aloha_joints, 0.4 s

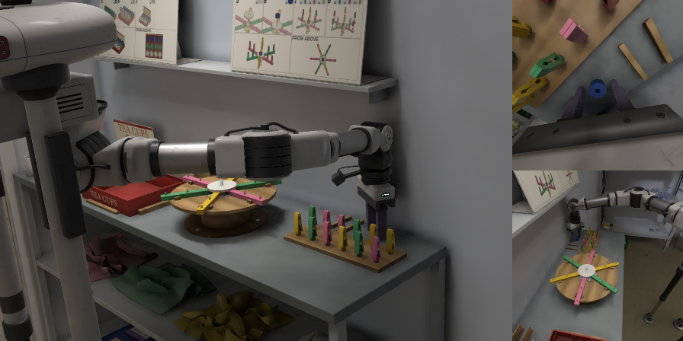R joints 59 92 -101 69 -84 80 -139, 811 -269 16, 1 0 -100, 52 85 1, 46. Torso joints 609. Base. Camera -351 -1126 642, 65 70 -31, 71 -70 -7
[1.037, 1.603, -1.758, 1.210, -1.471, 1.401, -2.433, 0.42, 0.609, 0.000, 0.000, 0.000]

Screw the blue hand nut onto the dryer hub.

[1.039, 1.603, -1.759, 1.213, -1.473, 1.399, -2.431, 0.05, 0.609, 0.000, 0.000, 0.000]
